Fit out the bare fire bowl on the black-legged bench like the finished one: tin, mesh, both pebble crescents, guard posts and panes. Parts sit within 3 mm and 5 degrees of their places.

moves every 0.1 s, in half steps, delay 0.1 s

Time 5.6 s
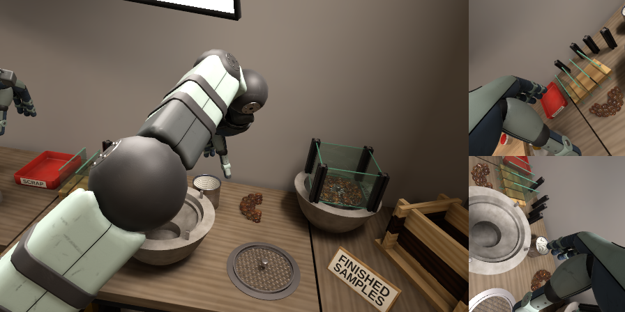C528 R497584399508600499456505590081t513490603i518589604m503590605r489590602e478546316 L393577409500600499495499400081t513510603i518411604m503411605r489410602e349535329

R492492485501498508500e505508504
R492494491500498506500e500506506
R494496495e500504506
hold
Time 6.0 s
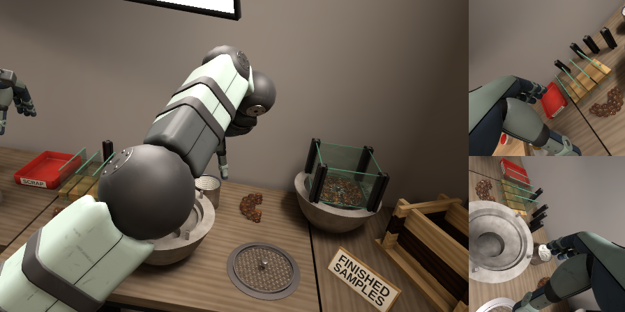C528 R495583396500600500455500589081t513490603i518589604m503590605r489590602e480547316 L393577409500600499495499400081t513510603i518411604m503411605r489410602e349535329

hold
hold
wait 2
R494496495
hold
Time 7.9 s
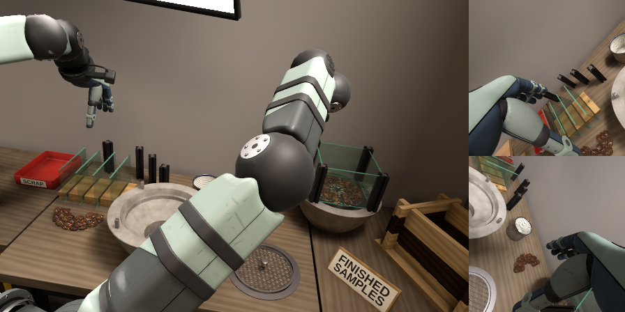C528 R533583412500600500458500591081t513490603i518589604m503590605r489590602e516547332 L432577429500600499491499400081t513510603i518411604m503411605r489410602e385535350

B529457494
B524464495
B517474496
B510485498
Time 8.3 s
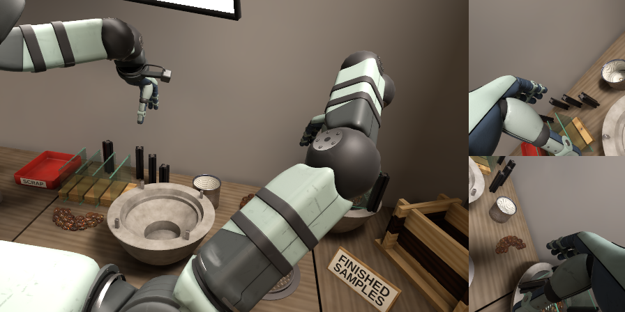C528 R556583421500600500459500591081t513490603i518589604m503590605r489590602e537547341 L455577440500600499490499401081t513510603i518411604m503411605r489410602e406534361

hold
hold
hold
hold
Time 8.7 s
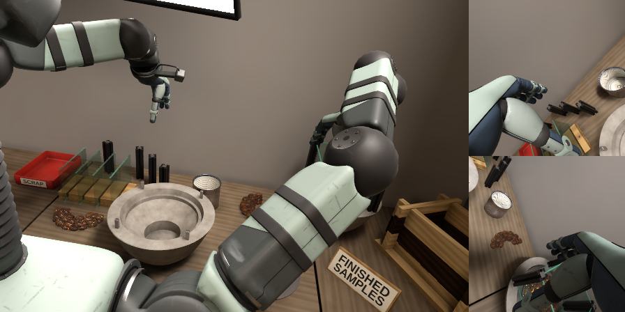C528 R560582422500600500460500591081t513490603i518589604m503590605r489590602e541547342 L459577441500600499489499401081t513510603i518411604m503411605r489410602e410534364

hold
hold
hold
hold
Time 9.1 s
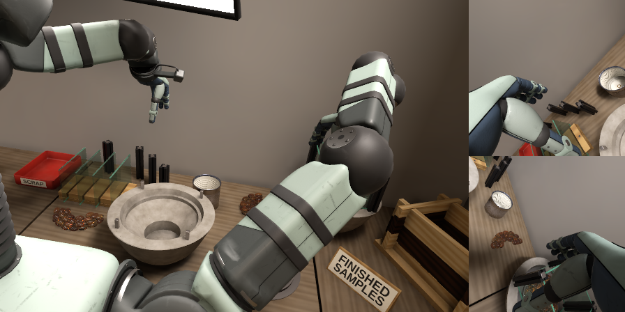C528 R560583422500600500460500591081t513490603i518589604m503590605r489590602e541547343 L459577441500600499489499401081t513510603i518411604m503411605r489410602e411535364

R494496495 L494498495
Rt500498500i500502499m500501500
Rt500493497i500509496m500505498r500503499
R498500499t500486492i500516491m500513493r500509495 L498500499
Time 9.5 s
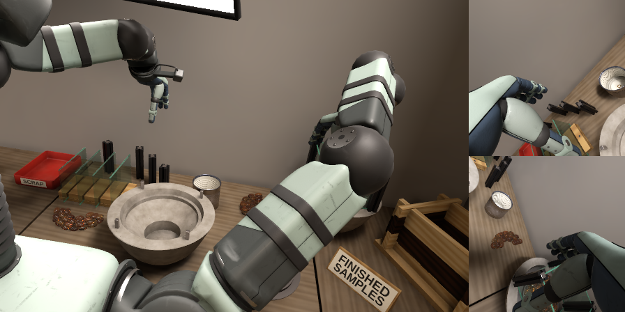C528 R560582422500600500459500591081t512489603i518589604m503590605r489590602e541547343 L459577441500600499489499401081t513510603i518411604m503411605r489410602e410535364

Rt499483488i500519487m500514490r500513492
Rt500486488i500514489m500513489r500517487
Ri500510491m500511491r500513490
Ri500504496m500507495
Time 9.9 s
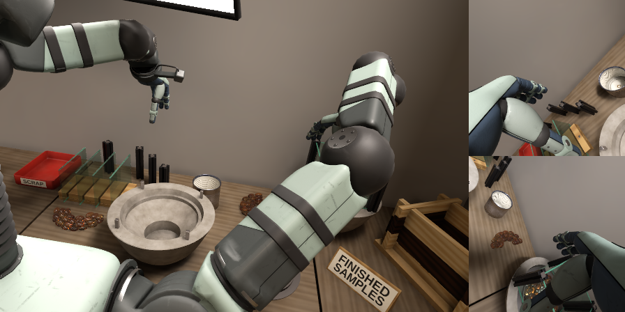C528 R560583422500600500460500591081t512472592i518606594m503604596r489603594e541547343 L459577441500600499489499401081t513510603i518411604m503411605r489410602e411535364

hold
Rt500500501i500496503m500499501r500499501
R485508505500502500500t500503504i500493505m500495504r500495504 L483504507500512500500
R467522517500504500500t500504505i500493505 L463510521500530500500
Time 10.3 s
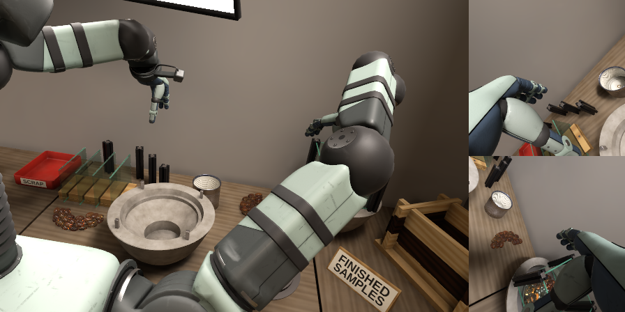C528 R560583422500600500460500591081t513469589i518610590m503610591r489610588e541547343 L459577441500600499489499401081t513510603i518411604m503411605r489410602e411535364

R443536530500506500500t500504504i500493505m500495504r500495504 L443516535500548500500
R422546541500508500500m500495504r500495504 L431520546501558498500
R415554546500508500500t500502501m500495503r500496503 L437518543501554498500
R416558549501508498500t500502501m500497502 L451514532500544500500
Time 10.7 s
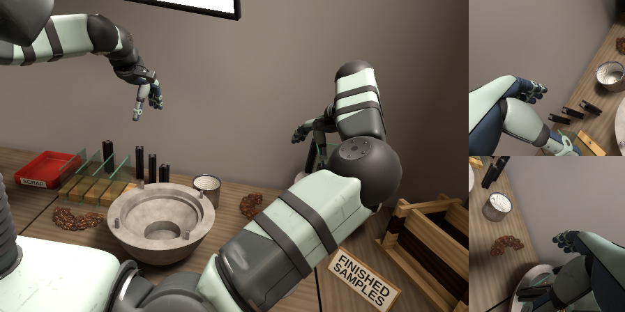C528 R552588427500600499463500593081t512473594i518602596m503605596r489605593e544551342 L451580447500600499464499407081t513510603i518411604m503411605r489410602e394534370

R418558546503508500500t500503502 L474506515502526501500
R418558546502510501500t500504502 L490500502
R417556544502510501500t500504502i500496502m500498501
R413556546500508500500t500498499i500499500m500500501
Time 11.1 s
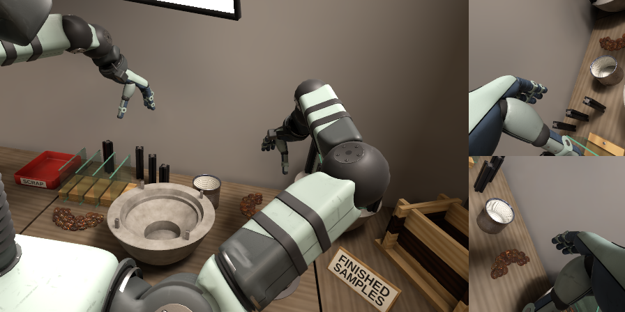C528 R534601438500600499469501595081t513476596i518601597m503601598r489602595e544555348 L442583453500600500441500419081t513510603i518411604m503411605r489410602e387536374

R413556549500508500500t500499500i500501500m500501500
R413558549502508501500t500500501i500502499m500501499e462526562
R417558547503510500500t500501501e456530563
R418556546501510498500e448530563
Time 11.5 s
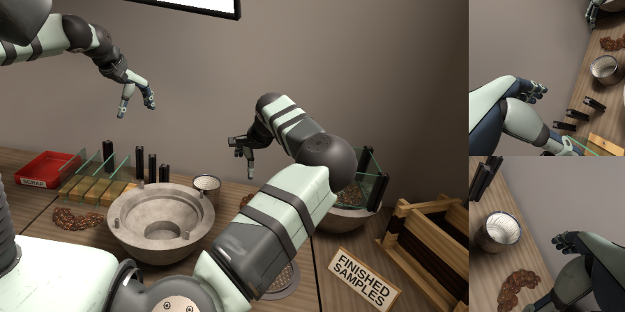C528 R514615450500600499476501597081t513477597i518600598m503601599r489602595e537558360 L442582453500600500441500419081t513510603i518411604m503411605r489410602e387536374

R417554547500508500500e437528564
R420552544502508501500m500500501
R435544536
R453530523501504498500
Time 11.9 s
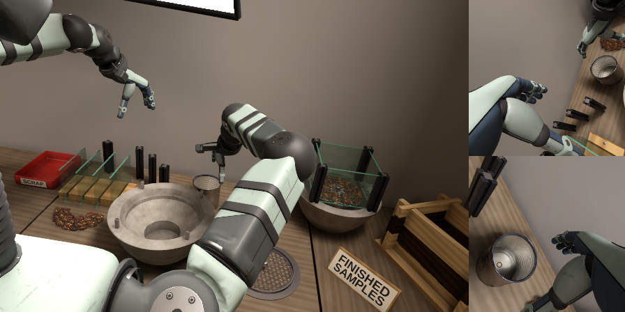C528 R497628460500600499483501598081t513478597i518600597m503601598r489602595e525564373 L442582453500600500441500419081t513510603i518411604m503411605r489410602e387536374

R477514512500504500500
hold
R500498497
hold
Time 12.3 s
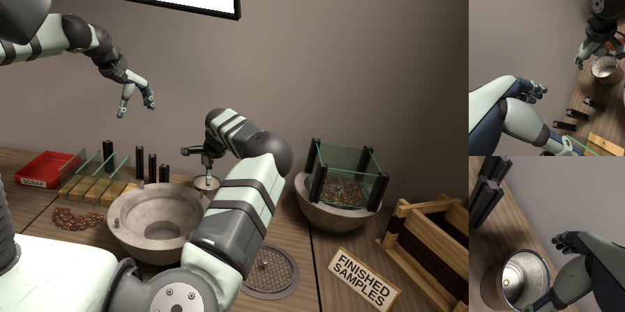C528 R491632464500600499485501599081t513478597i518600597m503601599r489602595e519567377 L442582453500600500441500419081t513510603i518411604m503411605r489410602e387536374

hold
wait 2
R501498498 L498498496
hold
hold
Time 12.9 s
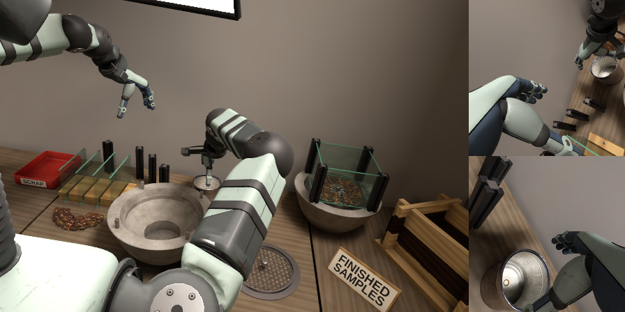C528 R491632464500600499485501599081t513478597i518600597m503601599r489602595e519567377 L442582453500600500441500419081t513510603i518411604m503411605r489410602e387536374

hold
R500514494t500503502i500498502m500496502r500498502 L497500497
R501530496t500505503i500495503m500494503r500495503
R503540497i500495503m500494503r500495503
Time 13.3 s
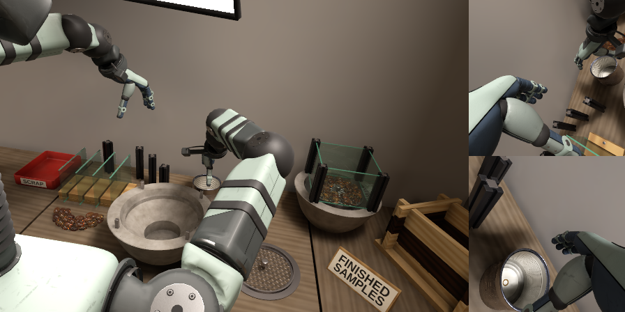C528 R491633464500600499485501599081t513478597i518600598m503600599r489601596e519567377 L442582453500600500441500419081t513510603i518411604m503411605r489410602e387536374

R503540497501500498500i500494504m500495503r500494503
R500536497t500502501i500495503m500495503r500495503
R498528496i500494503m500495502r500496503 L498498496
R498514496t500502501i500492503m500495502r500496503
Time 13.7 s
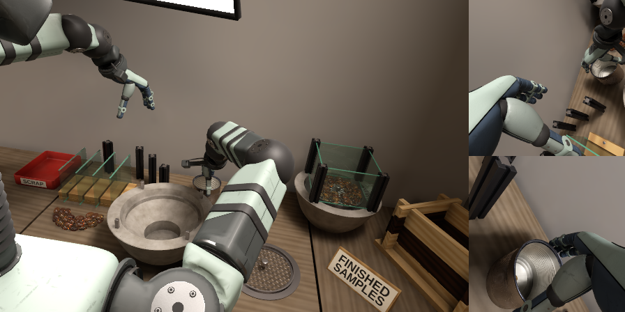C528 R492642464500600500485500599081t513483600i518594602m503593603r490594600e520571378 L442582453500600500441500419081t513510603i518411604m503411605r489410602e387536374

Rt500499499i500499500m500495501r500495502
Rr500493501
Rm500495500r500494500
Rm500495500r500496500
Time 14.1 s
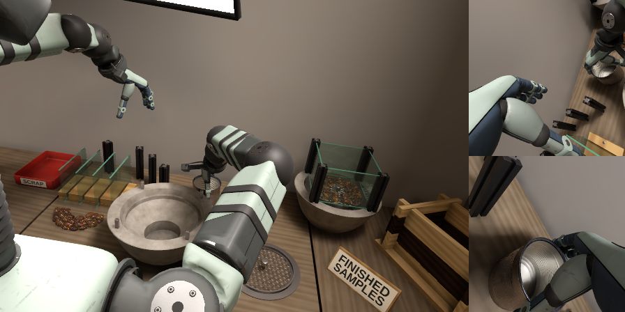C528 R491643464500600500485500599081t512483600i518591603m503587605r490589602e521572378 L442582453500600500441500419081t513510603i518411604m503411605r489410602e387536373

Ri500501500m500494500r500496500
Rt500501501m500499501r500498500
Rt500510503i500496501m500498500
Rt500518505i500490502m500496500
Rt500523505i500487503m500492500
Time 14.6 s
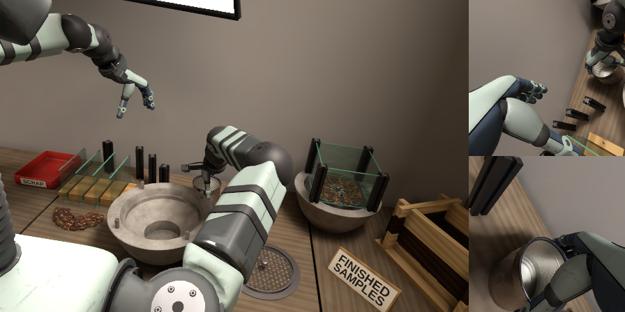C528 R492644464500600500485500599081t512482599i518593602m503584605r490583602e521572378 L442582453500600500441500419081t513510603i518411604m503411605r489410602e387536373

R498496499m500490501
R498474499t500516503m500489500
R498450499m500488500
R497426497i499490503
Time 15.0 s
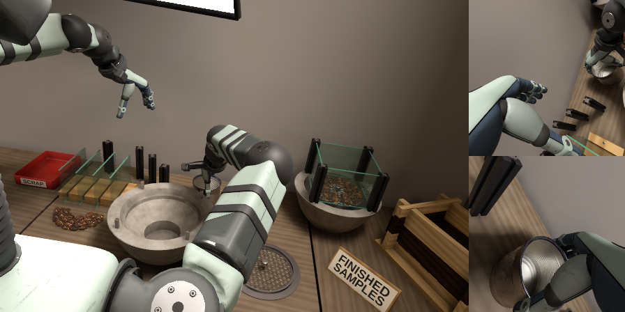C528 R492642464501600499485501599081t513491602i518589603m503585605r490583602e520571378 L442582453500600500441500419081t513510603i518411604m503411605r489410602e387536373

R498412496
R498406496e487466491
R495408493t499514502i500488503m501488500
R483414483
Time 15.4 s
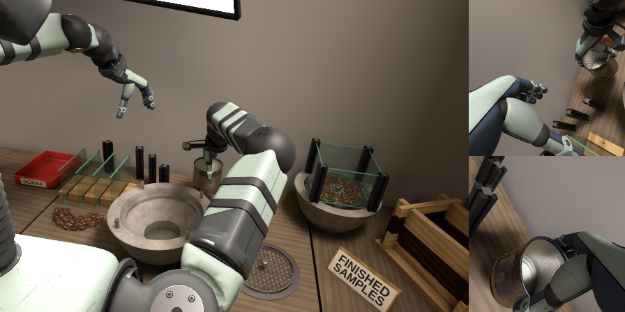C528 R492625464500600500485500599081t513491602i517590603m503585605r490583602e519563375 L442582453500600500441500419081t513510603i518411604m503411605r489410602e387536373

R466420468
R445446447
R431474427t498513502
R427498413m501485500
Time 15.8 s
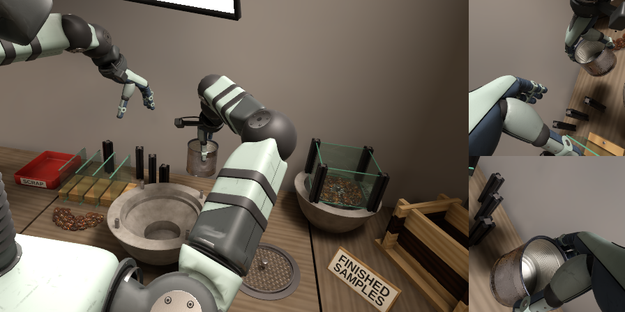C528 R485609458500600500485500599081t514492603i518591603m503586605r490583602e517554371 L442582453500600500441500419081t513510603i518411604m503411605r489410602e387536373

R435508407502500501500t497512502i499487504r500496501
R447514399e524490478
R461514392500500500500t497512501i499485504e524492478
R475514388t497512501i499483504r500498500
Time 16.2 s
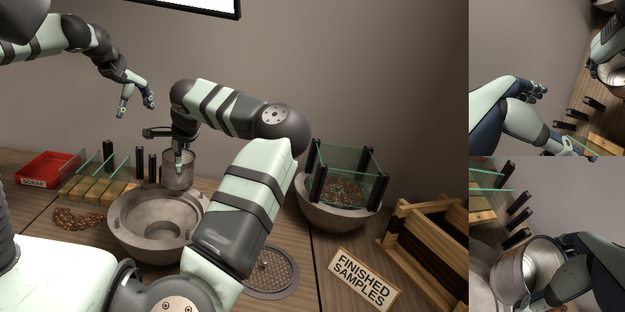C528 R471610438500600501485499599081t513491603i518593602m504587605r489583603e521549365 L442582453500600500441500419081t513510603i518411604m503411605r489410602e387536374

R483516391
R488530413t496511501i499485504
R491546440500500500500
R495546469
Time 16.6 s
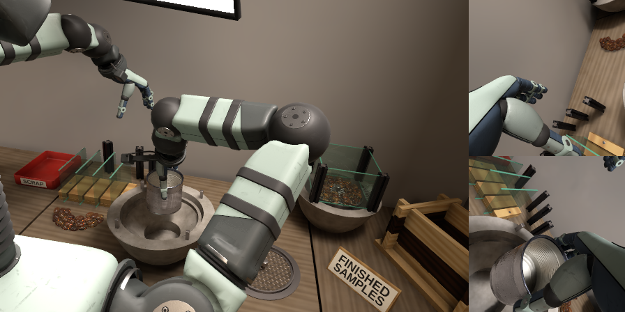C528 R467615417501600501485499599081t513492603i518592602m504587605r489583602e526547360 L442582452500600500441500419081t513510603i518411604m503411605r489410602e387536374

R496538489
R498526496
R500514497t496511501r501496500
hold
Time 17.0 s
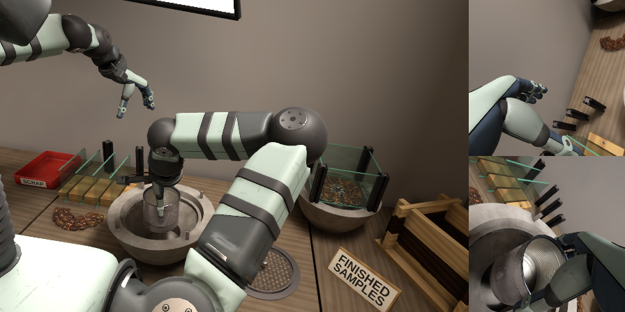C528 R467623413501600501485499599081t513491603i518592602m504587605r489583602e526549362 L442583453500600500441500419081t513510603i518411604m503411605r489410602e387536374

hold
hold
hold
R500510497498500499500
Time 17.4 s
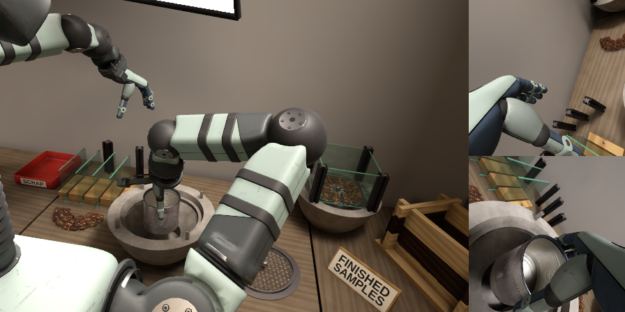C528 R467624413501600501485499599081t512491603i518592602m504587605r490583602e526550362 L442582453500600500441500419081t513510603i518411604m503411605r489410602e387536374

R502524494497500497500
R502530494498498496500
R502528494t497511501i499484504r501497501
R501528496498500499500e500522516
